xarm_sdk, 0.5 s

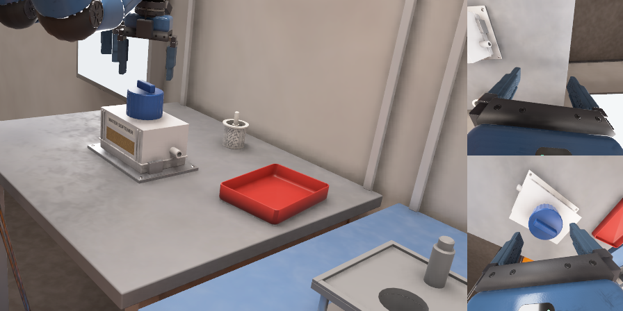R 437 161 210, 0 0 -100, 84 -54 0, 94. L 447 455 189, 0 0 -100, 0 100 0, 94. Base. Camera 40 -906 461, 49 80 -35, 87 -48 12
right.set_servo_cartesian([437.4, 160.7, 210.2, 179.9, 0.1, 57.0])
right.set_gripper_position(850)
left.set_servo_cartesian([447.5, 455.0, 188.8, -179.9, 0.1, -180.0])
left.set_gripper_position(850)
base.move(0.0, 0.0, 0.0)

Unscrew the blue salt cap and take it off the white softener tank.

right.set_servo_cartesian([438.1, 160.8, 196.1, 180.2, 0.0, 57.1])
left.set_servo_cartesian([447.8, 454.6, 188.8, -179.9, 0.1, -180.0])
base.move(-0.1, 0.0, 0.0)
